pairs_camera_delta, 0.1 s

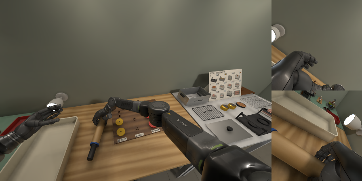R -259 248 672, -9 87 49, -99 -5 -10, 43, tips 16 16 124, 21 74 126, 4 74 125, -13 74 121, -28 71 109. L -385 111 444, 87 -26 43, 50 48 -72, 84, tips 15 3 124, 21 -96 126, 4 -97 125, -12 -97 121, -27 -97 106. Base. Head -15 36. Camera 647, 0 -80 -59

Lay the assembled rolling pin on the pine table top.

R: position x=+0 y=+6 z=+5 rotation rx=+1.0 ry=+0.0 rz=-0.1 grip=-15 thumb thumb_x=-1 thumb_y=+33 thumb_z=-9 index index_x=+0 index_y=-16 index_z=-3 middle middle_x=+1 middle_y=-10 middle_z=-3 ring ring_x=+0 ring_y=-5 ring_z=-1 little little_x=+0 little_y=-2 little_z=+0 | L: position x=+0 y=+0 z=+0 rotation rx=+0.0 ry=-0.1 rz=+0.1 grip=-1 index index_x=+0 index_y=+1 index_z=+0 middle middle_x=+0 middle_y=+0 middle_z=+0 ring ring_x=+0 ring_y=+0 ring_z=+0 little little_x=+0 little_y=-1 little_z=+0 | base forward=+0 left=+0 turn_left=+0.0
